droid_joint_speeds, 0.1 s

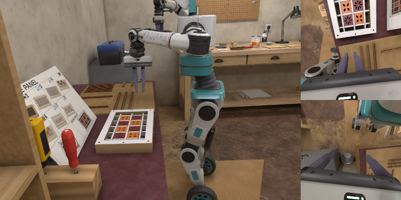R joints 135 54 -100 124 -54 98 -110, 310 -208 281, 0 0 -100, 0 100 0, 128. L joints 101 101 -95 127 91 -96 -52, 291 437 113, 1 0 -100, 98 20 1, 22. Torso joints 386. Base. Camera -19 1447 450, 23 -91 -35, -97 -23 -5

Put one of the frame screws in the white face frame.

[0.00, 0.00, 0.00, 0.00, 0.00, 0.00, 0.00, 0.00, -0.14, -0.76, 0.02, 0.10, 0.05, 0.18, 0.84, 0.83, 0.000, 0.000, 0.000, 0.00]
